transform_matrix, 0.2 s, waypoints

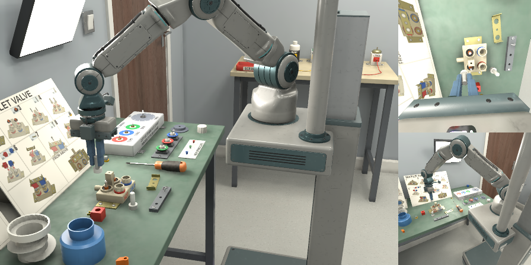R 477 419 114, 0 0 -100, -100 -5 0, 12. Base. Camera -77 1350 603, 26 -90 -36, -96 -28 0
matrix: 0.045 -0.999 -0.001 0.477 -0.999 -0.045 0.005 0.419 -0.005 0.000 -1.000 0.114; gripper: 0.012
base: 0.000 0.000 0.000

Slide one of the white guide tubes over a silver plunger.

matrix: 0.046 -0.999 -0.004 0.459 -0.999 -0.046 0.002 0.421 -0.002 0.004 -1.000 0.109; gripper: 0.000
